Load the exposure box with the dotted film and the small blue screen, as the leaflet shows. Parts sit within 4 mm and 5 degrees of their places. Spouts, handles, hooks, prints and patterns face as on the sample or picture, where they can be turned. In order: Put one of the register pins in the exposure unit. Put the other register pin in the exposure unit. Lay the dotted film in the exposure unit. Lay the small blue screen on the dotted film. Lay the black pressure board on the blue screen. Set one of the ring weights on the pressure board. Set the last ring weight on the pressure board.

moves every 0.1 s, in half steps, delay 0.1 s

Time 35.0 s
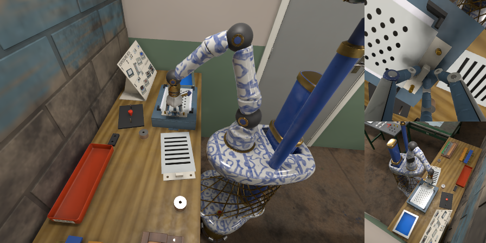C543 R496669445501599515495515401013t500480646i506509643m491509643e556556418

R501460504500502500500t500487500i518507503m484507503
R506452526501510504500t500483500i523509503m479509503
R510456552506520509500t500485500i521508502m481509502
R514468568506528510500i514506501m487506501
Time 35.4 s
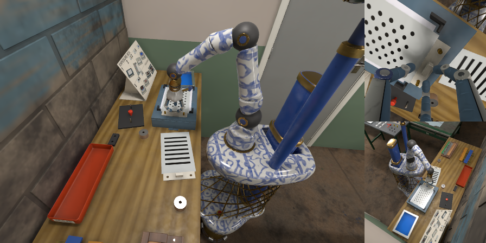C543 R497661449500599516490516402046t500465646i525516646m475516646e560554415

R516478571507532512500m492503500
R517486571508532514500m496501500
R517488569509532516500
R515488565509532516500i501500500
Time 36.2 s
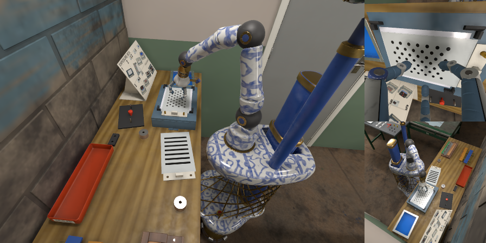C543 R503655478488595528444517419066t500459646i535520646m465520646e565553417

R514494561506532519500
R514494561503532518500
R514494563503532518500
R515494565504530520500
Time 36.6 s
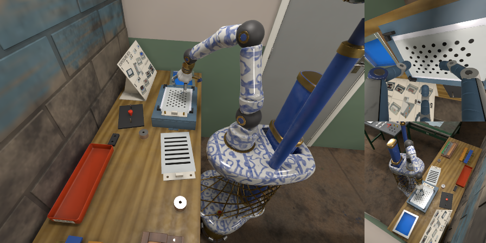C543 R506653491483593533425509435066t500459646i535520646m465520646e566553419

R517494569504530522500
R516494571502530521500
R516494571502530521500
R516496567501524519500
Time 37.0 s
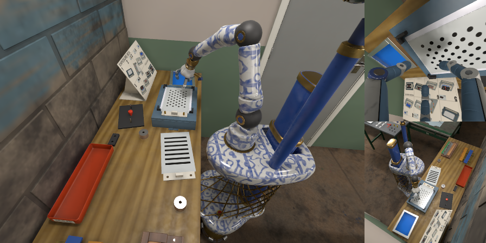C543 R509652506477589539412498453066t500459646i535520646m465520646e566555424

R513496555501518514500
R507498534501512508500
hold
hold
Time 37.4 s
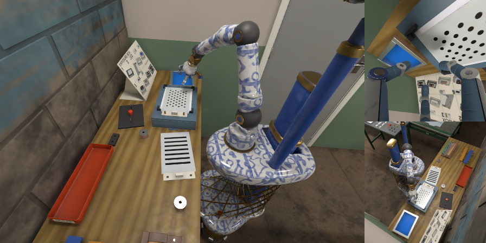C543 R512652516474587542407490464066t500459646i535520646m465520646e566556429

hold
hold
B498496500
B495490500
B491482500
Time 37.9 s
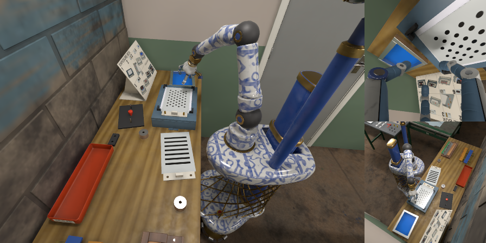C543 R512651516474587543407490464066t500459646i535520646m465520646e566556429

B488475500
R501500502 B485469500
B483465500
B482462500
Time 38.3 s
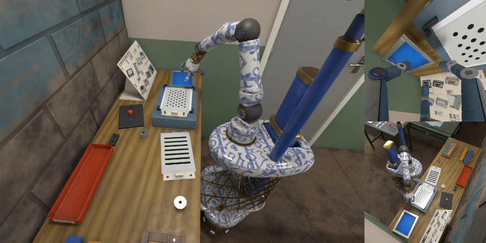C543 R517652528474587543407490464066t500459646i535520646m465520646e570556439

B481460500
B481460500
B482463500
B483466500
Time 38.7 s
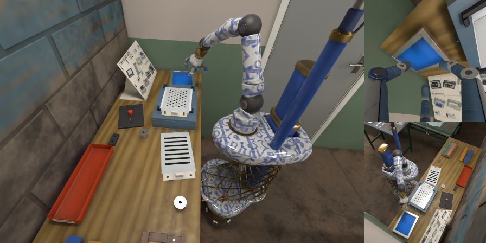C543 R524652545474587543407490464066t500459646i535520646m465520646e577556456

B486471500
B489476500
B492484500
B495491500
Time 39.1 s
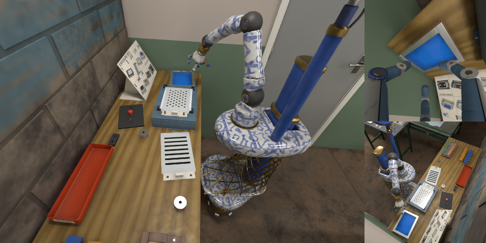C543 R528652557474587543407490464066t500459646i535520646m465520646e582556469

hold
hold
hold
hold
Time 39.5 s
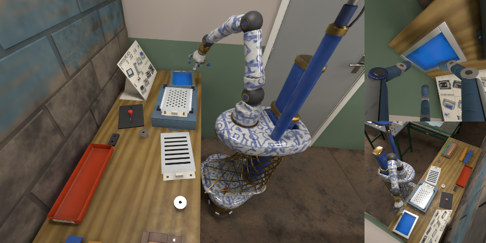C543 R529652558474587543407490464066t500459646i535520646m465520646e583556472

R506516519489506504500
R509534539479510506500
R511546549473514507500
R512548545469516508500
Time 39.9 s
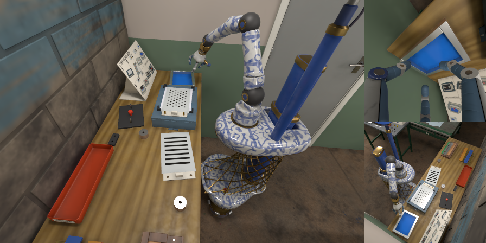C543 R530656563474590535406484470066t500459646i535520646m465520646e583559478

R510546541469518508500
R510546541468518506500
R509546538467516504500
R507546534467514504500
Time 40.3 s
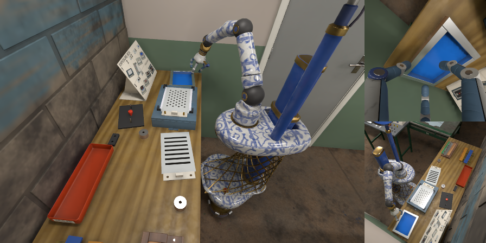C543 R533667572473595517404475487066t500459646i535520646m465520646e582569494

R502544527472510505500
R499538518478508504500
R499522509488506503500
R501508502
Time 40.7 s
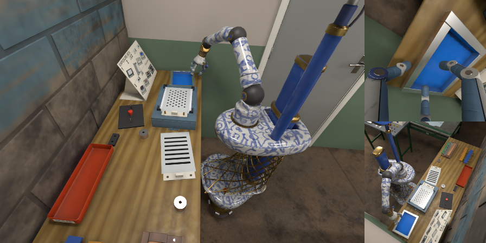C543 R533675576471596500404471499066t500459646i535520646m465520646e581582506

R500500500500500500500
hold
hold
R496518500t500502500i498499500m502499500
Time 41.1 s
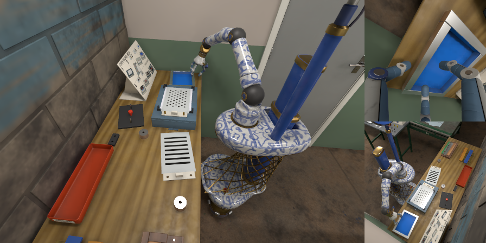C543 R533676576471596500404471500066t500459646i535520646m465520646e581583507

R491538499t500508500i493496500m507496500
R489546500500502500500t500512500i490494500m510494500
R489544500t500512500i490494500m510494500
R491536499t500512500i490494500m510494500
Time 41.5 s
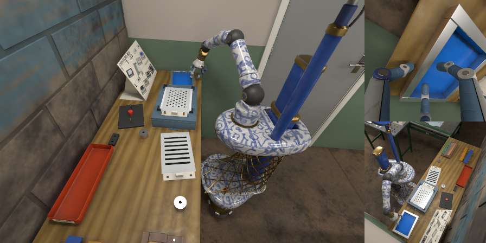C543 R531683576471596500404471501049t500468646i528517646m471516646e579586509

R491526499t500512500i490494500m510494500
R496514500t500511500i490494500m510494500
Rt500505498i493496497m507496497
Rt500514492i483489489m517489489
